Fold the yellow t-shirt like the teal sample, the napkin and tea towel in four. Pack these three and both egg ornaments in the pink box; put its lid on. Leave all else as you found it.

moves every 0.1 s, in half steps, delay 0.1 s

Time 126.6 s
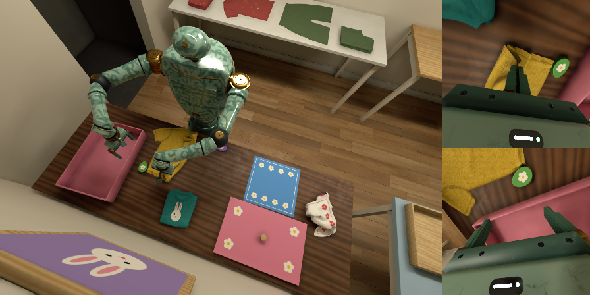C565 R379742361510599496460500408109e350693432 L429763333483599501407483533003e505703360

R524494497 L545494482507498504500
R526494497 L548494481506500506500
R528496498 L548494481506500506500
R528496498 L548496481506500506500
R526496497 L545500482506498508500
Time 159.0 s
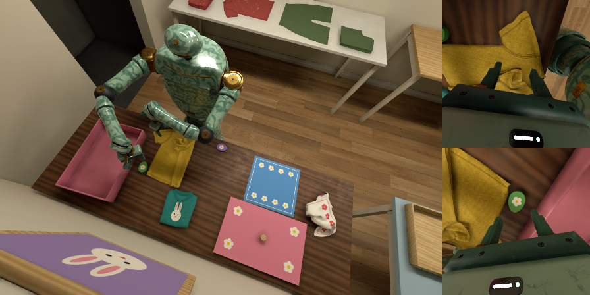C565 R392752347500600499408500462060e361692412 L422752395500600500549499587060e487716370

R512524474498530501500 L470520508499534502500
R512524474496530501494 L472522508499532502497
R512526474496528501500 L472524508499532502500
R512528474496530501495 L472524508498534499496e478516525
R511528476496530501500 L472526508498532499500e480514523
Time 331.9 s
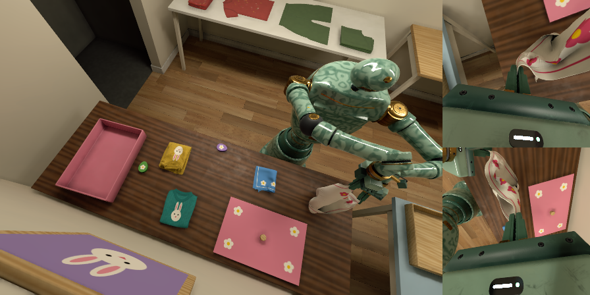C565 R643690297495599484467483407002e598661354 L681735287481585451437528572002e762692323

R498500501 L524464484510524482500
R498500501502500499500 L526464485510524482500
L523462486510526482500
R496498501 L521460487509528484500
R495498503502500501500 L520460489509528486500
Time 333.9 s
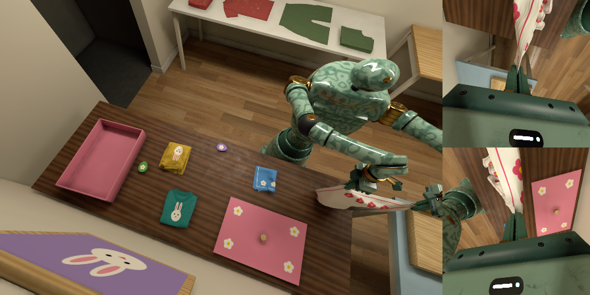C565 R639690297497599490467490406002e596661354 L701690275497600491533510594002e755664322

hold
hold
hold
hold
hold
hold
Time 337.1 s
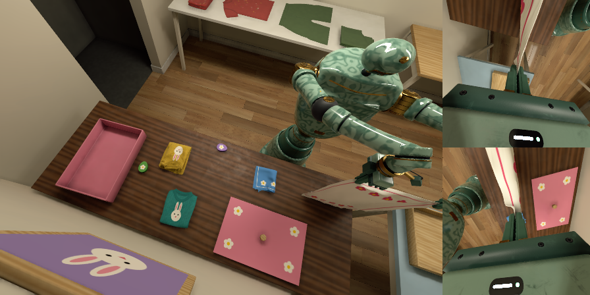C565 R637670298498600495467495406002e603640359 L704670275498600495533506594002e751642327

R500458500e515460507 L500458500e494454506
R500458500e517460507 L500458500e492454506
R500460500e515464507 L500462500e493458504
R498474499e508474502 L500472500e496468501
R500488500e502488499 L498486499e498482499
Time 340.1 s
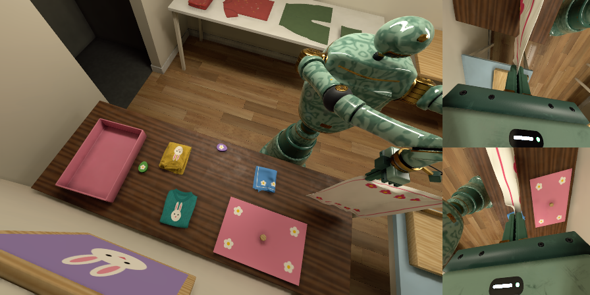C565 R637658298499600495466495406002e608629361 L703658274498600496533505594002e749627328

hold
hold
hold
hold
hold
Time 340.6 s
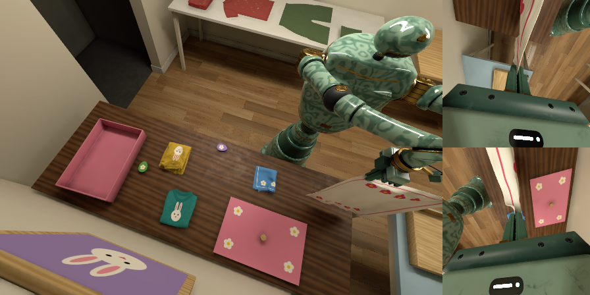C565 R637658298499600495466495406002e608629361 L703658274498600496533505594002e749627328

hold
hold
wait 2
R510496530502500501500 L512498531
R518496558502500499500 L522496559502502499500
R521496573504500499500 L526496573504502499500
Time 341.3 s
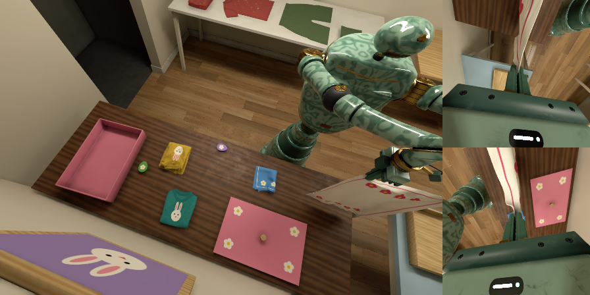C565 R638658299498600495466495406002e605628361 L704658276498600495533505594002e752627329

R521496573507500498500 L526496573505500497500
R522498572 L525498568505500497500
R521500569505500497500 L524498566
R523498570505500497500 L523500568506500500500
R523498570 L523500570e540486539
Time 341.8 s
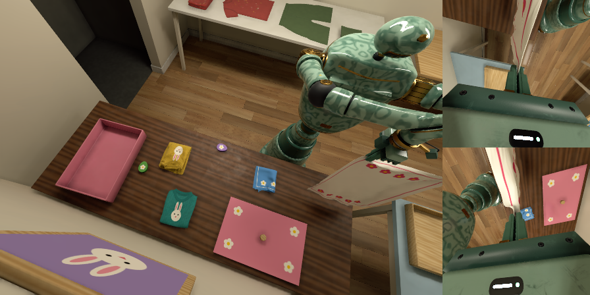C565 R643657318499600498467498406002e592625364 L711657294500600497533503594002e765627337

R525502570 L524502572e541474550
R524506572 L523504574502500499500e541468558
R524510572 L524510572e541476558
R524514572 L524514572e539484558
R523518568 L523518568e536494553
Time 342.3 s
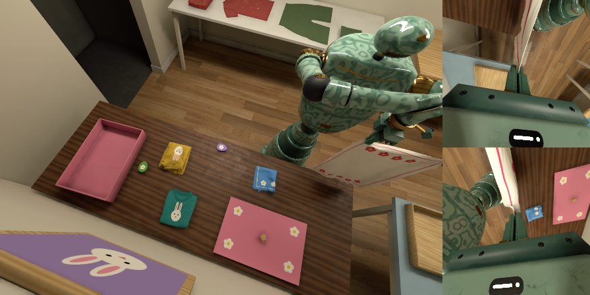C565 R649659336500600499467499406002e586622367 L717659312500600499533501594002e777621350

R521520561 L521520561e533504543
R517522547 L514522548e528520525
R512526535502498499500 L510526536e522534509
R509534526 L509534526e519544500
R507542519 L507542519e518546497
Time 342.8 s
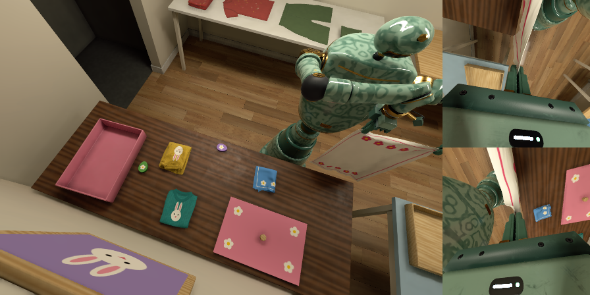C565 R654665350500600500467500406002e585623367 L722665326500600499533501594002e785625359

R504550514 L504550514e514544496
R503554511 L503554511e510544495
R501550504 L500548506e508540494
R499542496 L499540498498500501500
R493534481498500501500 L493534481
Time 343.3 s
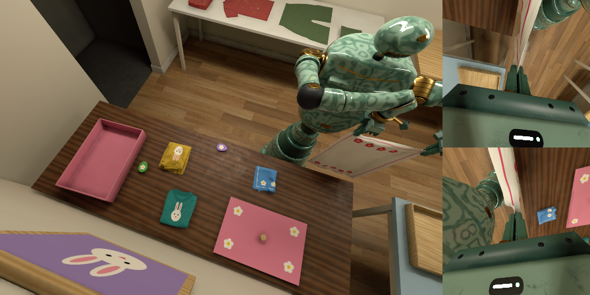C565 R656678353500600500467500406002e584631364 L723678330500600500533500594002e788637358

R487530469 L489530467498500501500
R482526455496500501500 L484528455498502501500
R479526445496500501500 L481526446496502501500
R478526441495500503500e495538494 L480524442496500501500
R480526444e500540494 L480524442495500503500
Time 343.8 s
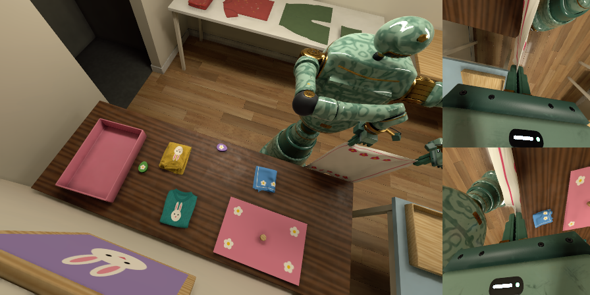C565 R652686344500600498467498405002e583639363 L720686320500600498534502594002e785637353

R482528449498500501500 L481526446495500503500
R483528453496500501500 L484528451
R482532455495500503500 L484532455496500501500
R484530455495500503500 L484530455493500502500
R486532458496500501500 L484530455
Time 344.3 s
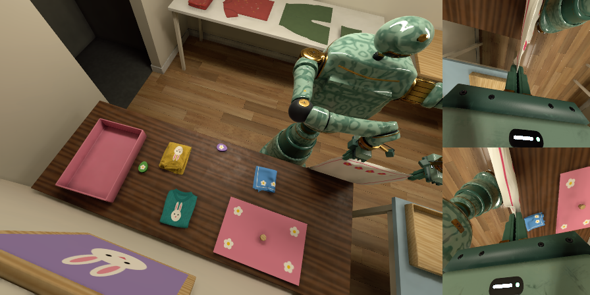C565 R648693331498600495467495406002e583649362 L716693307499600495533505594002e779636345

R485534460496500501500 L486532458496500501500
R484532457496500501500 L486532458496500501500
R486532458496500501500 L486532458495500503500
R487534460496500501500e509538499 L486532458495500503500
R487534460496500501500e511538499 L485532460
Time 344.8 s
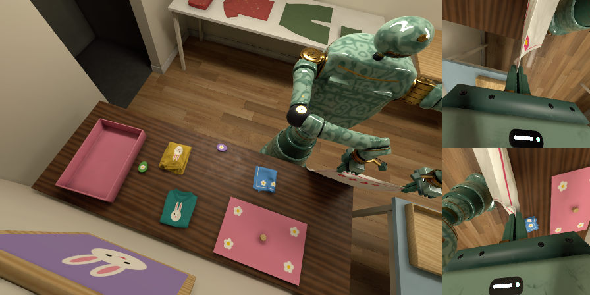C565 R643703318497600492467492406002e584657361 L711703295497600491533509594002e773639339

R485534460495500503500e510532501 L485532460496500501500
R485532460495500503500e512528502 L485532460493500502500
R486532462496500501500 L487532460
R486532462496500501500 L488532463495500503500
R486532462493500502500 L488532463
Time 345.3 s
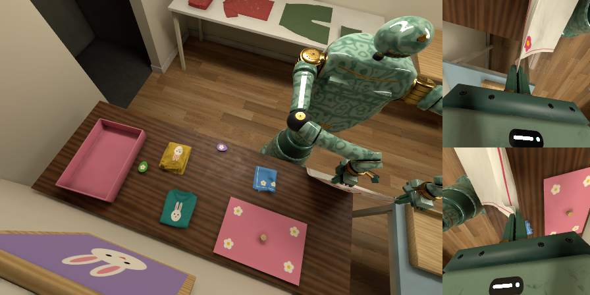C565 R639712307496599489467488406002e587666361 L707712284496599488533513594002e766642333

R488532465 L488532463496500501500
R488532465496500501500 L488532463494500500500
R488532465496500501500 L486532464493500502500
R488532465493500502500 L486532464e473510485
R488532465 L488532465496500501500e471514485
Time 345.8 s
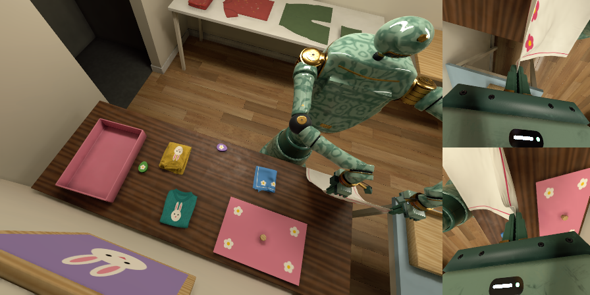C565 R636721297495599485468485407002e592671361 L704721273495599484533516593002e759647328

R488532465496500501500 L488532465496500501500e471522485
R489528467496500501500 L490528470495500503500e478520489
R493518481496500501500 L495518482
R497504495
hold
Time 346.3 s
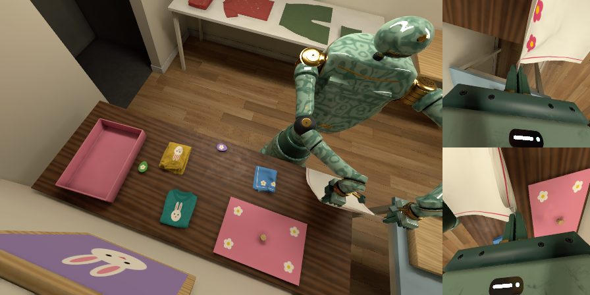C565 R633729289494598482468481407002e598673361 L701729265493598482532519593002e752651324

L499498502498500499500
hold
hold
hold
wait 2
R501486498 L501484498
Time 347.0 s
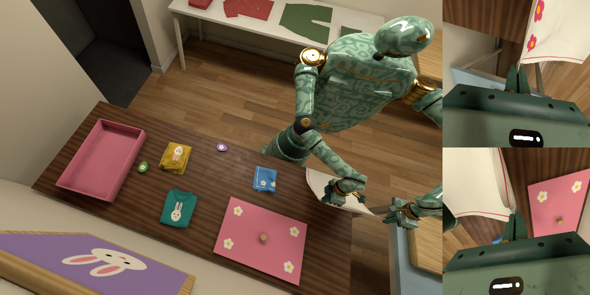C565 R633729289494598482468481407002e598674361 L701729265494598481532520592002e752651324

R499474496498500501500 L499472496498502501500
R500466494 L499466496
R499468496498500501500 L499468496498500501500
R499468496498500501500 L498468493
R499468496498500501500 L499468496496500501500
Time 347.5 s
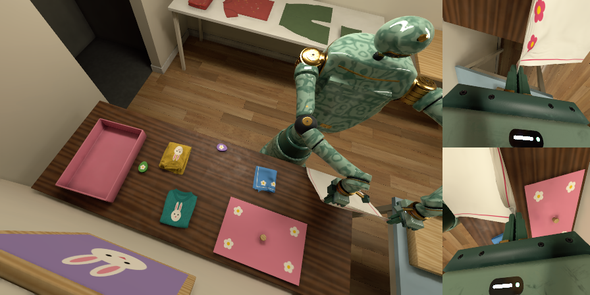C565 R633723288493598480468479408002e598671360 L701723264493598480533522592002e753649325

R499468496498500501500 L499468496
R499466496496500501500 L499466496
R499468496 L499468496498500501500
R499470496498500501500 L497470495
R499480498 L499480498
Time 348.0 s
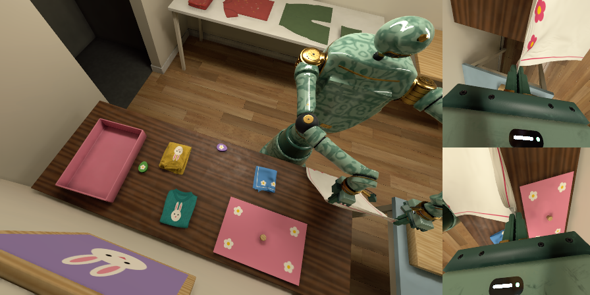C565 R633714286492597477468476408002e597667359 L700714262492597477532524591002e754646326

R500492500
hold
hold
hold
hold
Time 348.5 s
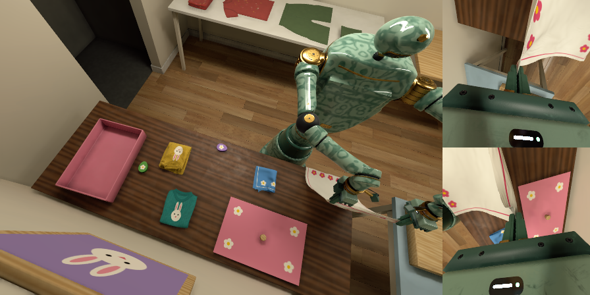C565 R632712286492597477468475408002e597665359 L700712262492597477532525591002e754645326

hold
hold
hold
L500498500498500499500
hold
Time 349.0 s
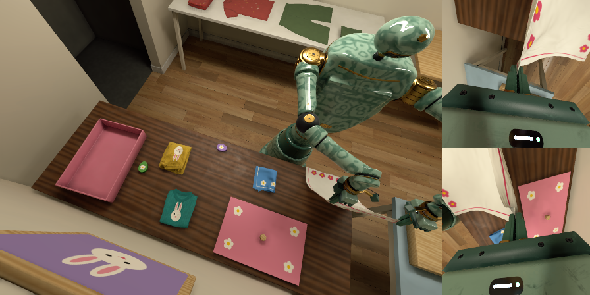C565 R632712286492597477468475408002e597665359 L700712262492597477532525591002e754645326

hold
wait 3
R505488497 L504490499
R507478496 L507480496
R510474495 L508474494
R508474494 L510472495
